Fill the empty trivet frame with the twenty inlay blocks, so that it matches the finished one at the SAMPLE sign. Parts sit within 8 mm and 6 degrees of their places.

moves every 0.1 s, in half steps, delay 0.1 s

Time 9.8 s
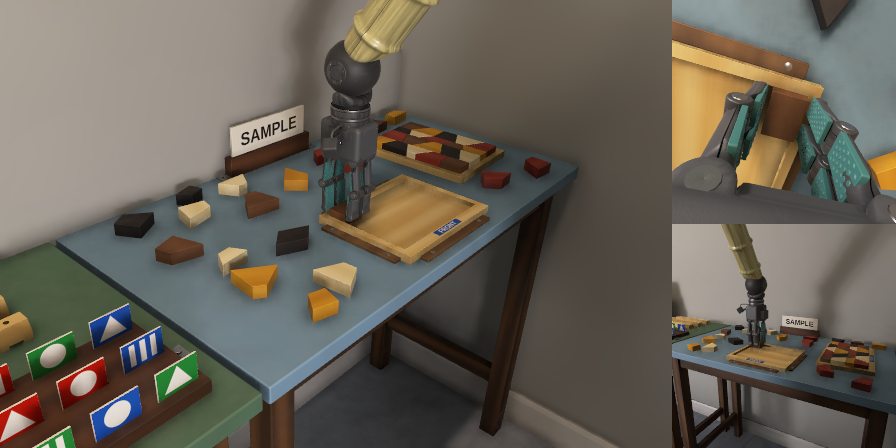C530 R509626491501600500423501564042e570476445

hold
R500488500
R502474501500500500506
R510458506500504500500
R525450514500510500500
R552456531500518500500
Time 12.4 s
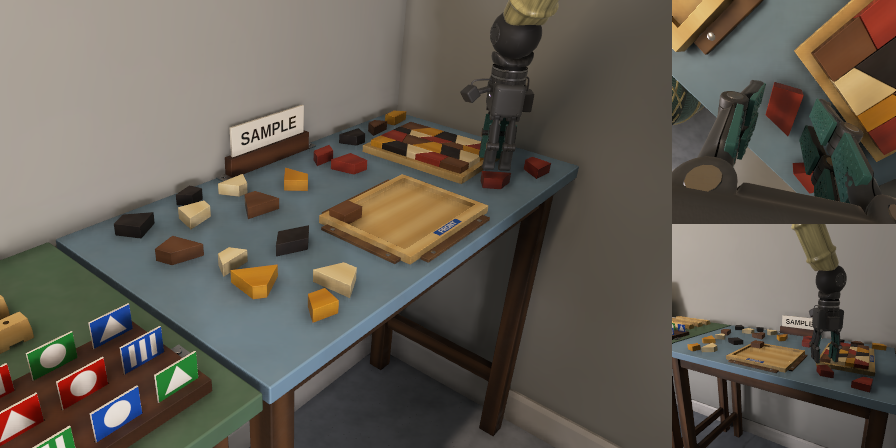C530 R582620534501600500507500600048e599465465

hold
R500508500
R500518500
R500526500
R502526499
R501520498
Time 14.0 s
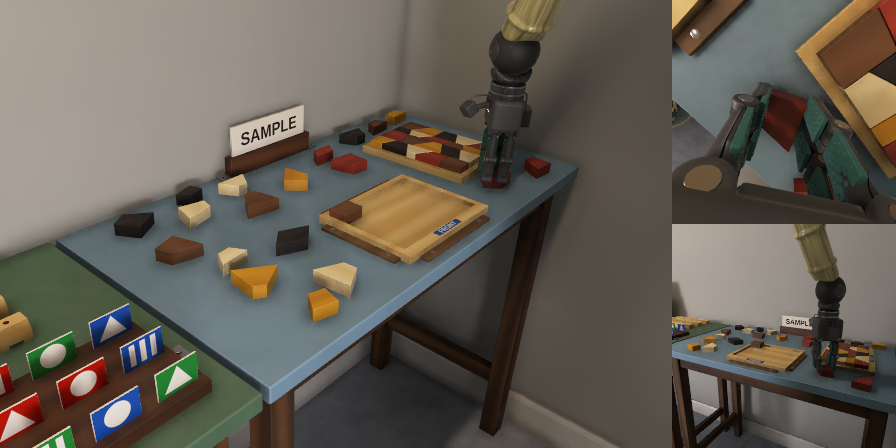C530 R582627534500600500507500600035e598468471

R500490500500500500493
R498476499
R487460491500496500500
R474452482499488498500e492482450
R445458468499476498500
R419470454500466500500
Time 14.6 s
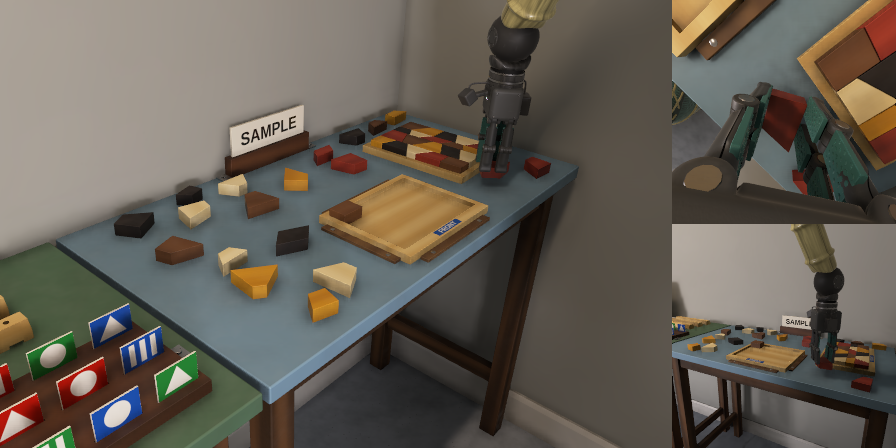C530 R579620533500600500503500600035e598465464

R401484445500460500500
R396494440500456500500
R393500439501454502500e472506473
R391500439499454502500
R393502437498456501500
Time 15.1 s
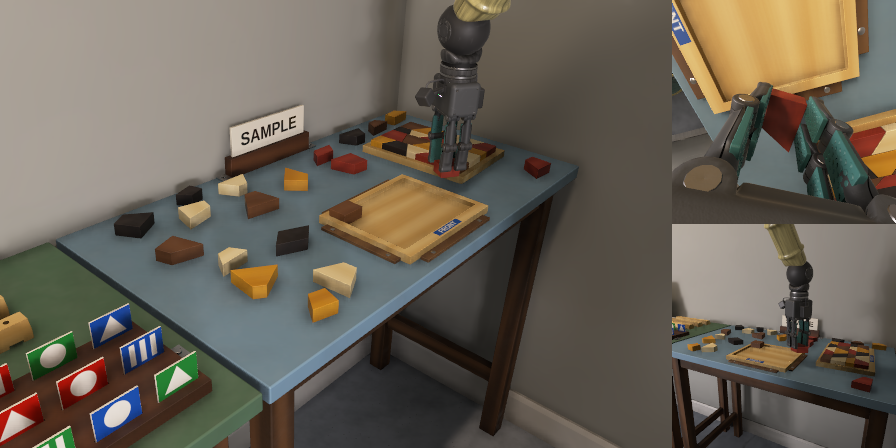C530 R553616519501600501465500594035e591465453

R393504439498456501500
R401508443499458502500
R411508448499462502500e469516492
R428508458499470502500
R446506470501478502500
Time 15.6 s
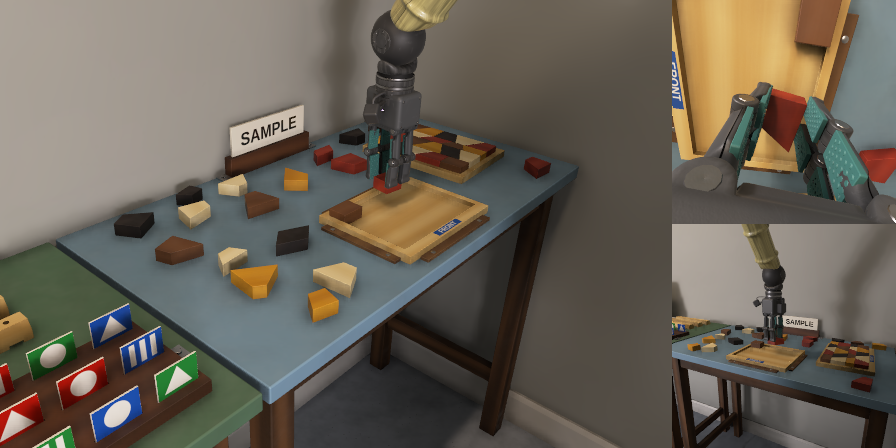C530 R525617504502600500431501573035e582469449

R470504483501486502500
R486502494
hold
R499500498
hold
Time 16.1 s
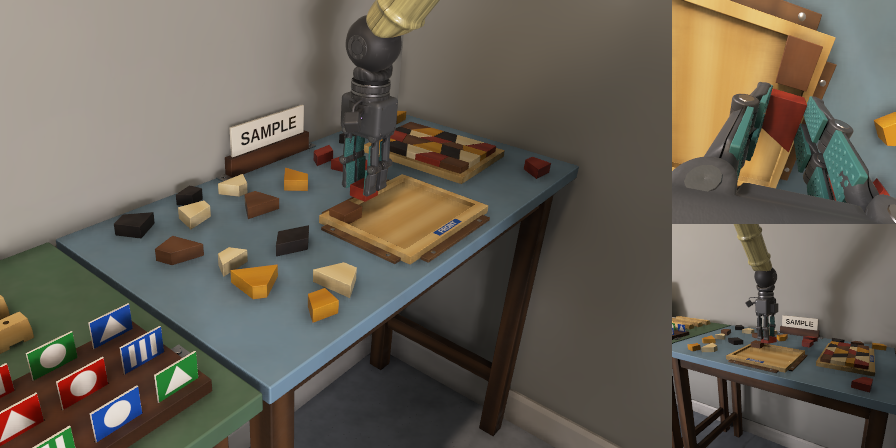C530 R517619500501600501424500565035e578471449

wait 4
R502498499
hold
hold
hold
R500502500
R499504498
R498508499
R499510498
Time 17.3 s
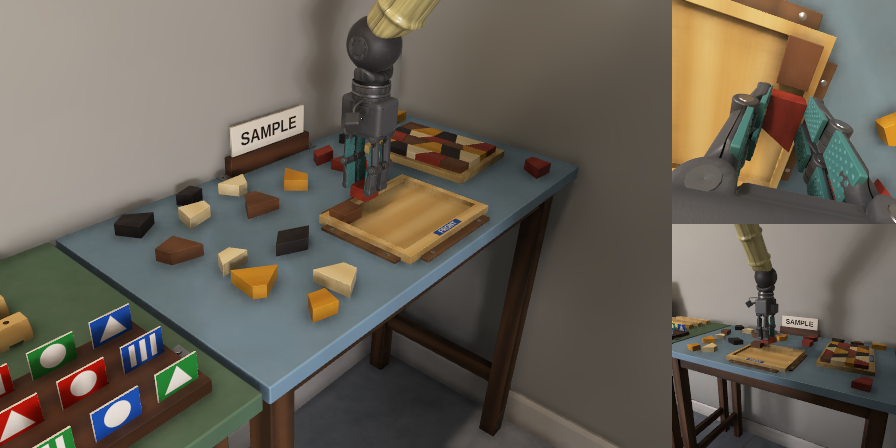C530 R517619500501600501424500565035e578471449

R500510500
R500510500
R500510500
R499510498
R499510498
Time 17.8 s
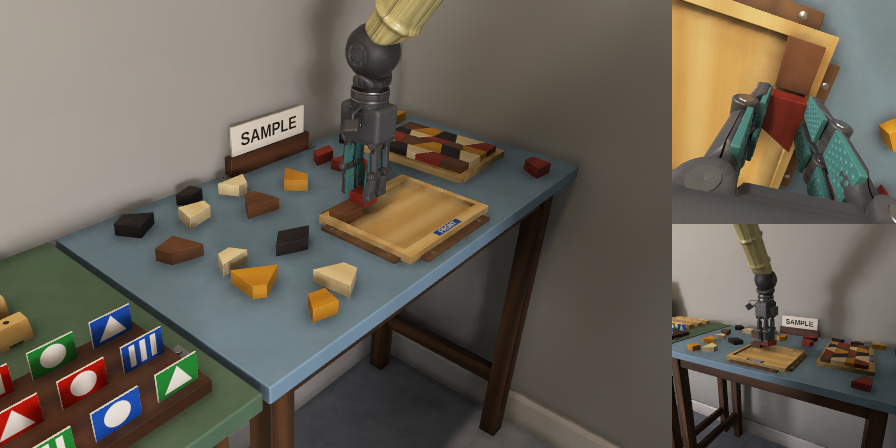C530 R517622500501600501424500565035e577472450

R500510500
R500506500
R498502499
R495500497
hold
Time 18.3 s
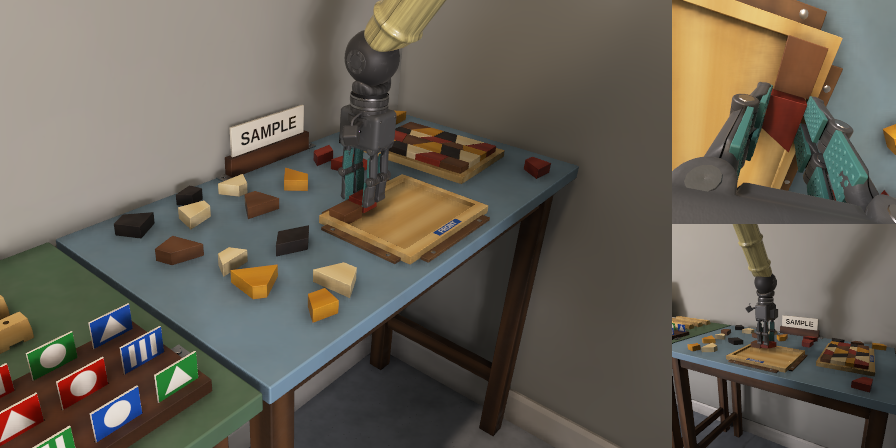C530 R517624500501600501424500565035e576474451

R498500499500500500510
R500500500500500500507
hold
hold
hold
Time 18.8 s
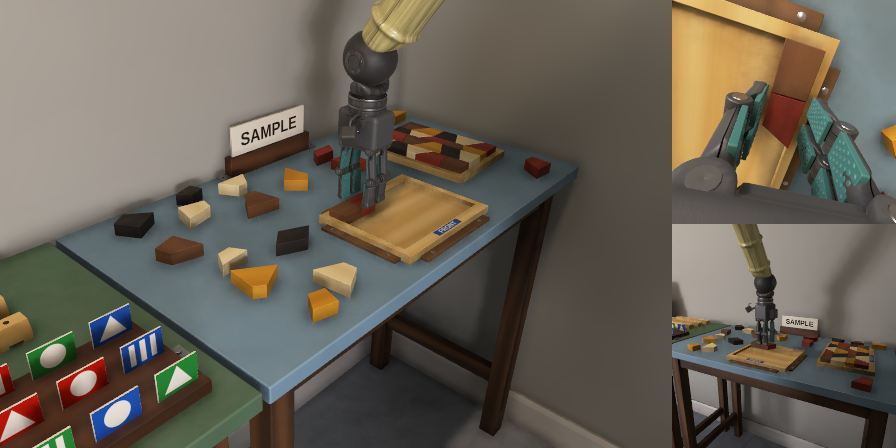C530 R516624499501600501424500565042e575474451

hold
R500492500
R498482501500500500506
R486472502
R471466506500498500500
R440470517e480514495
R411480525e459534501
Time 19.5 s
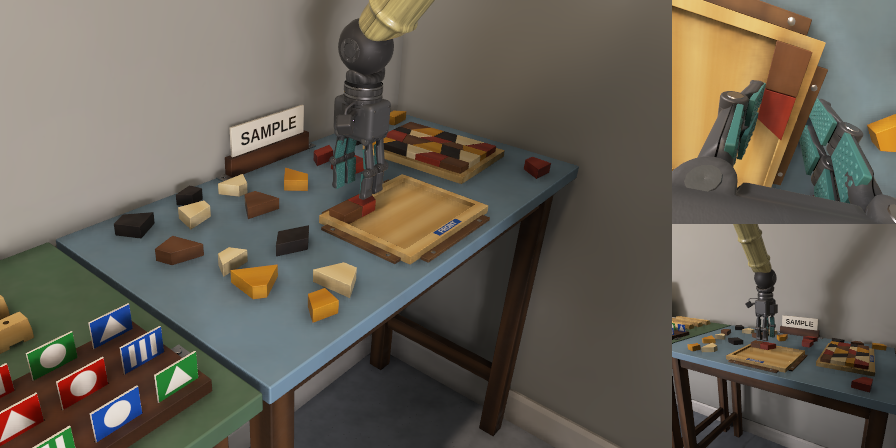C530 R513619500501600501423500564048e576473450

R390492529e445550511
R384498533e438558517
R383502533e437566520
R384508533e438574524
R390514531501498502500e440578523
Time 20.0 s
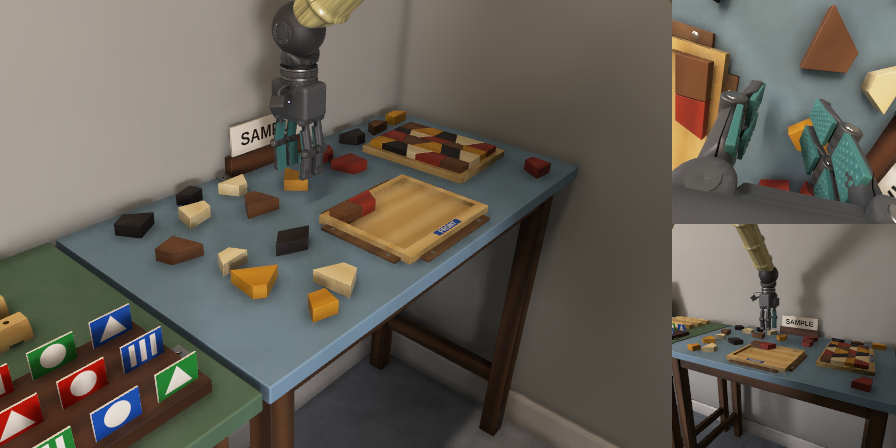C530 R485616509502600500423501564048e562486453

R400516528e446576523
R419514521e458564520
R442512514e469548515
R467506509e484528509
R485502504
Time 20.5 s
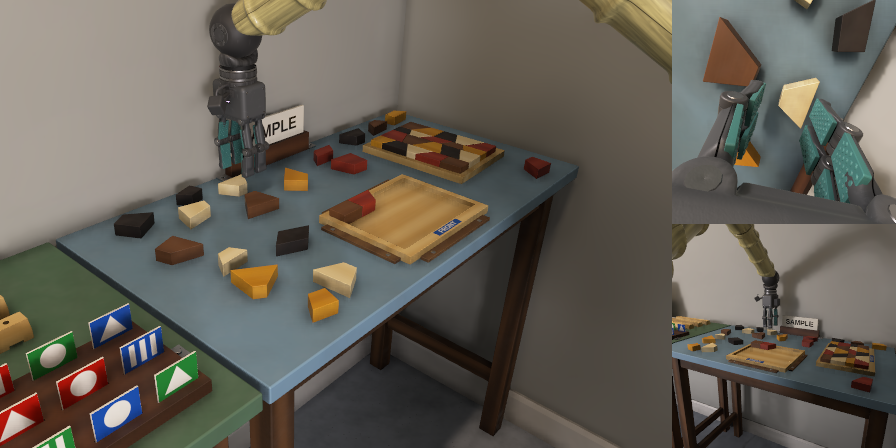C530 R461620516502600500423501563048e549505458

hold
hold
hold
R500508500
R499518498500498500500
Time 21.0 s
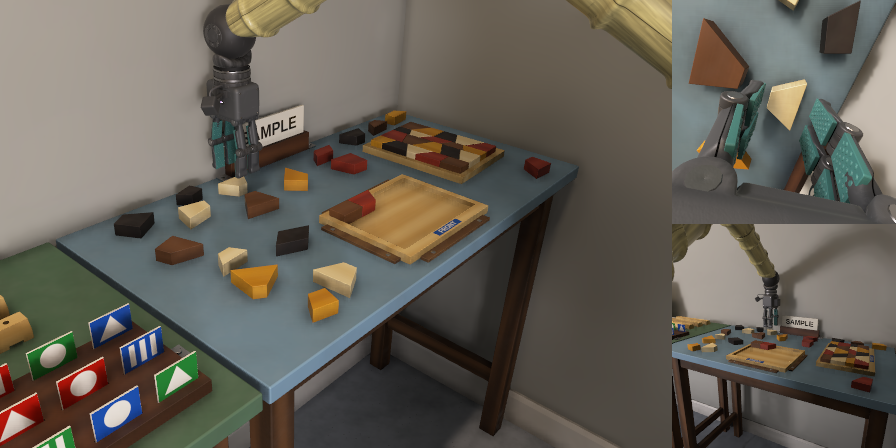C530 R459620517501600501423500563048e548507459

R499526498
R500526500
R502522499
R501516498
R499508498
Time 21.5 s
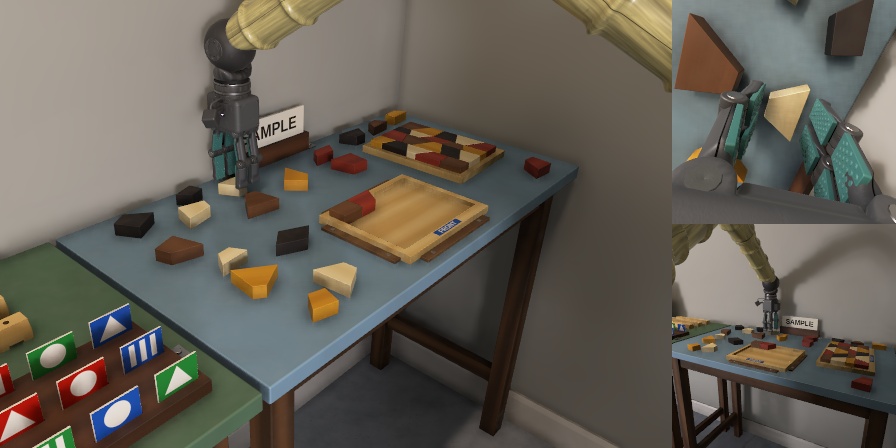C530 R459626517501600501422500563048e546510460

R500502500
R500500500
R500500500500500500480
hold
hold
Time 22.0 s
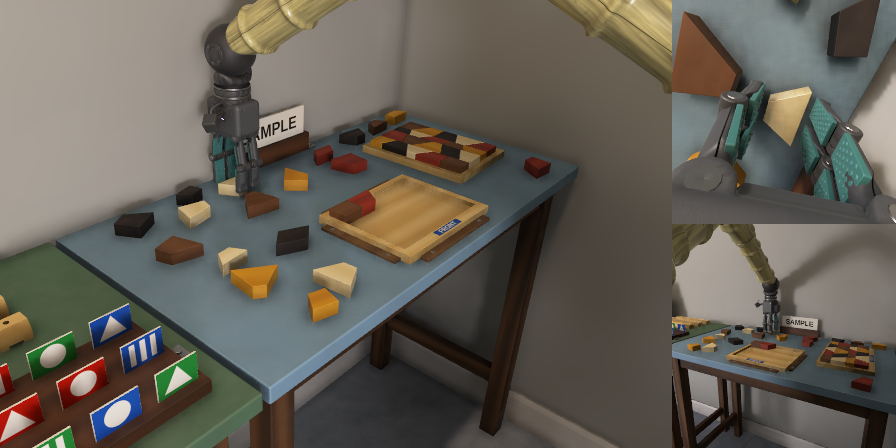C530 R458628517501600501422501563043e546510460

hold
hold
R500498500501500502493
hold
R501498498500500500500
R501500498
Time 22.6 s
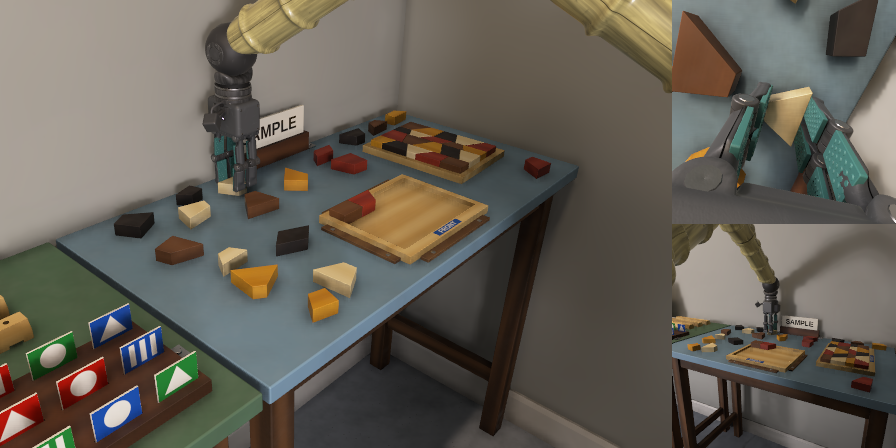C530 R458628517500600501422500563035e546510460

R500498500
R500488500
R502476499
R508460498500508500500
R516450498500520500500
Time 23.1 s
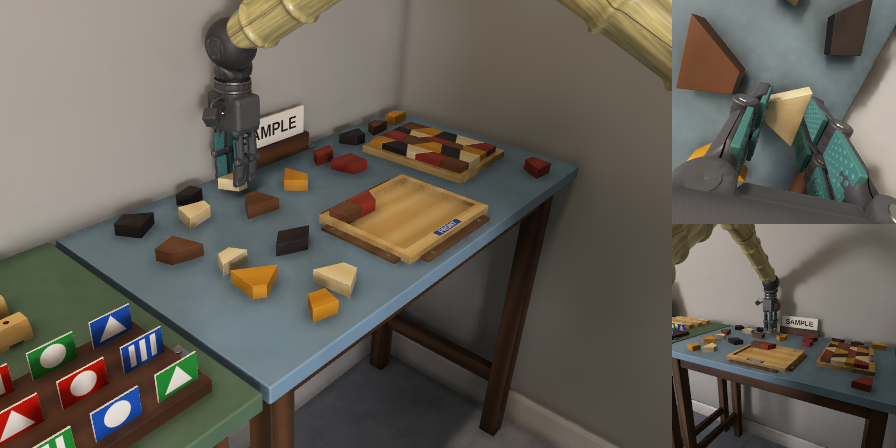C530 R459624517501600501422500563035e547509460

R530454496500540500500e514462467
R542468494499558498500e510464456
R552484494499572498500e507468452
R557494494499578498500e505472451
R559498494499580498500e504476449
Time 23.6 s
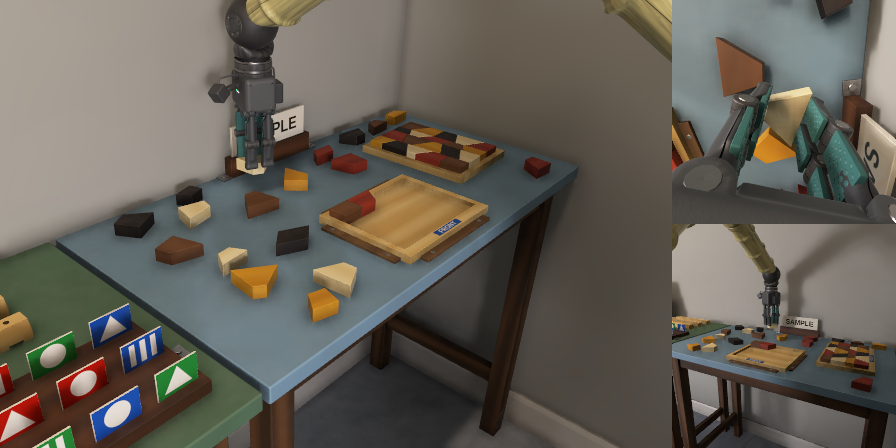C530 R469616515500600500462500593035e550499451

R559500494499578498500e502482449
R559500494499578498500e502484448
R559500494500580500500e500488448
R559500494500580500500e497492447
R559500494499578498500
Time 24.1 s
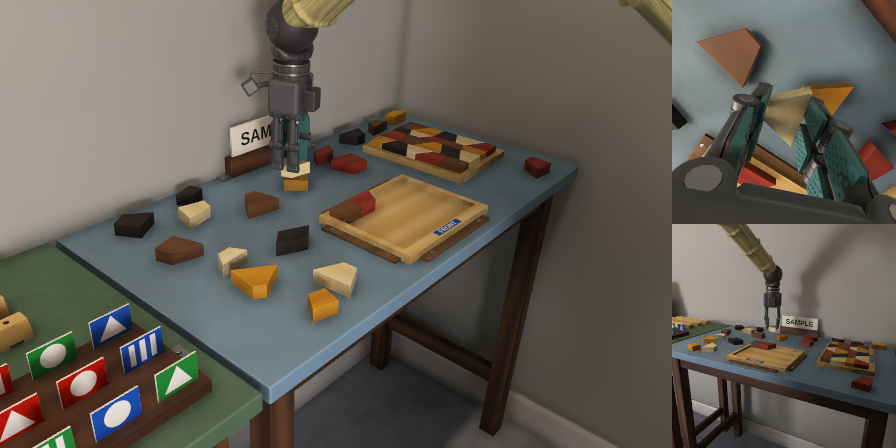C530 R486616514500600500537500593035e551494438

R557498494499578498500
R557500494499578498500
R559500494499578498500e503490468
R559500494499580498500e511484478
R559500496499580498500e518478491
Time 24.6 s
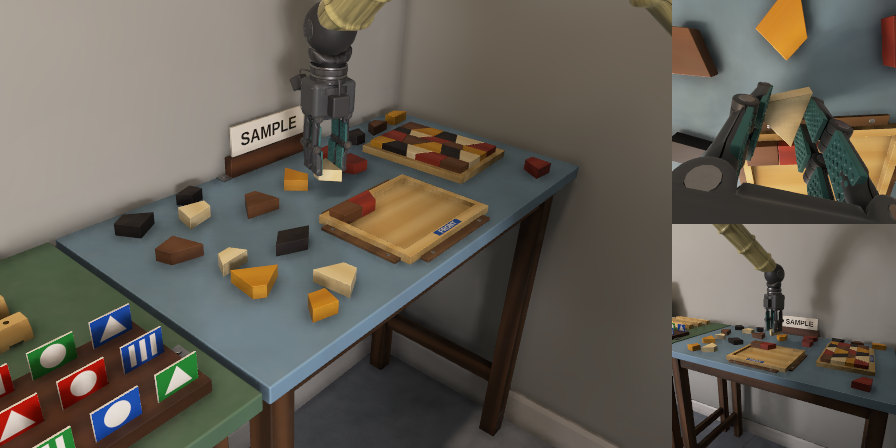C530 R501616512500600501590500543035e551491426

R559500496499578498500e522476496
R559502494500578500500e519480493
R557504494500580500500e520480497
R555506495499574498500e513486494
R550508494499566498500e515484500
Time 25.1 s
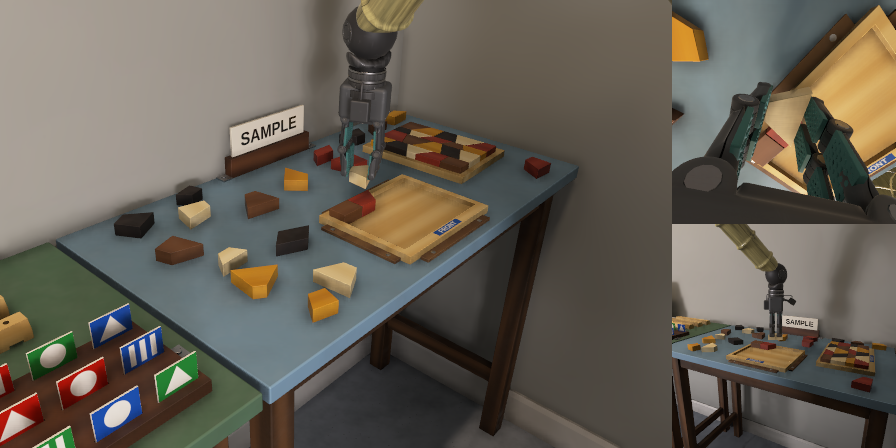C530 R517616510500600500595500470035e556485424

R538508495500554500500e510490499
R528506496500540500500e500500492
R516504500499522498500
R508502500499510498500
hold
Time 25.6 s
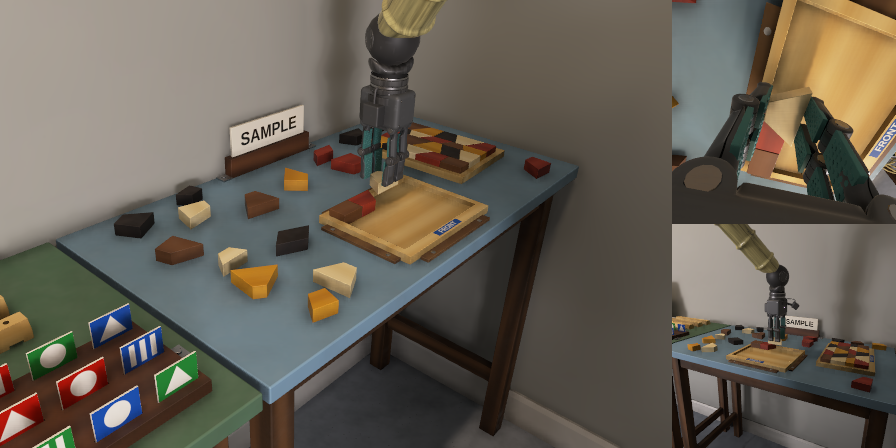C530 R525618509501600500577499436035e558484423

hold
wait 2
R499500498
R499504498
R499508498
R498510499
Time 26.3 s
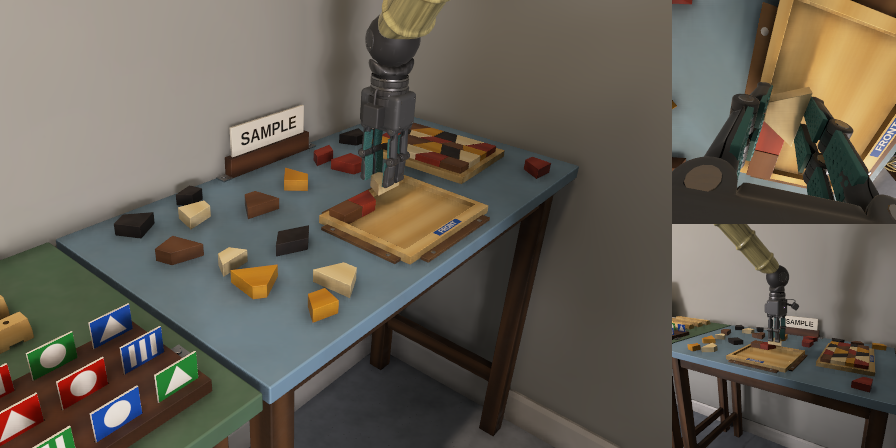C530 R526619509501600500577499436035e557484423

R500508500
R500508500
R500510500
R500510500
R500510500
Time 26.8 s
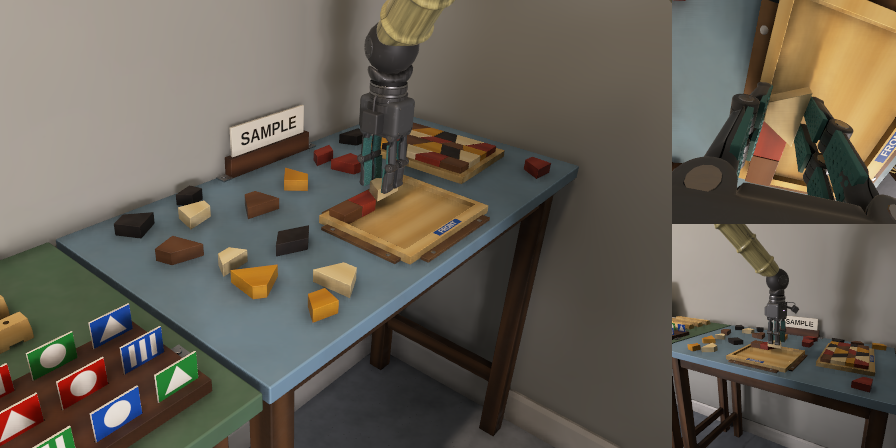C530 R525622509501600500577499436035e556485424

R500510500
R500508500
R498506499
R495502497
hold
